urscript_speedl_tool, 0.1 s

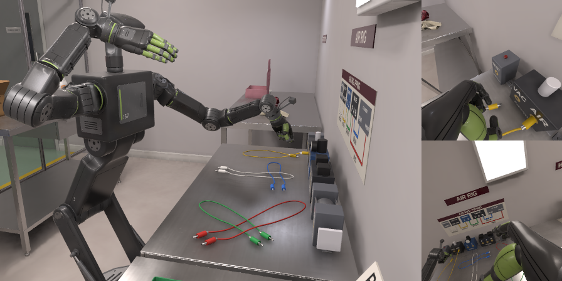R -154 39 1092, 55 56 62, 79 -10 -61, 96, tips 15 -12 123, 21 106 124, 4 106 125, -13 107 122, -28 104 102. L 367 448 1494, 33 87 -36, -42 -21 -88, 13, tips 17 -27 106, 18 -66 108, 7 -43 74, -10 -41 65, -22 -40 58. Base. Camera 520, 0 28 96, 100 0 0

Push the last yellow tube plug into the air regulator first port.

speedl(in_tool([0.000, 0.000, 0.000, 0.00, 0.00, 0.00]), a=5) # right
rq_move(0) # right
set_thumb([0.000, 0.000, 0.000]) # right
set_index([0.000, 0.000, 0.000]) # right
set_middle([0.000, 0.000, 0.000]) # right
set_ring([0.000, 0.000, 0.000]) # right
set_little([0.000, 0.000, 0.000]) # right
speedl(in_tool([-0.115, -0.078, 0.014, 0.28, 0.02, 0.52]), a=5) # left
rq_move(220) # left
set_thumb([0.000, 0.000, 0.000]) # left
set_index([0.000, 0.000, 0.000]) # left
set_middle([0.000, 0.000, 0.000]) # left
set_ring([0.000, 0.010, 0.007]) # left
set_little([0.000, 0.000, 0.000]) # left
set_base([0.000, 0.000, 0.00])
